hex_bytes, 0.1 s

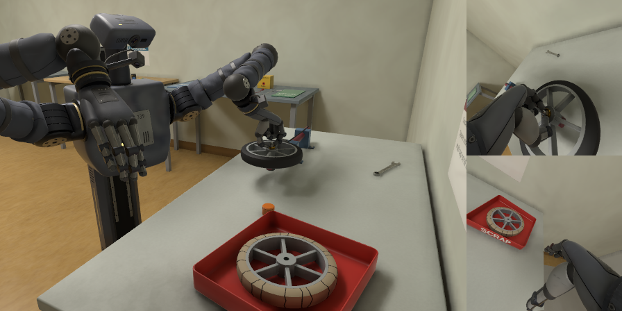R -196 212 547, 0 100 0, 66 0 -75, 96, tips 15 -12 123, 21 106 124, 4 106 125, -13 107 122, -28 104 102. L 116 322 950, 5 100 2, -87 5 -49, 4, tips 17 -33 107, 18 -61 108, 6 -43 74, -10 -40 66, -21 -39 59. Base. Camera 434, 0 35 94, 100 0 0

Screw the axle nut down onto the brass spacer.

800800800800800800000800800800800800800800800800800800800800800800800800800800800800F577FE83A7FA8017DD7F9800800800800800800800800800800800800
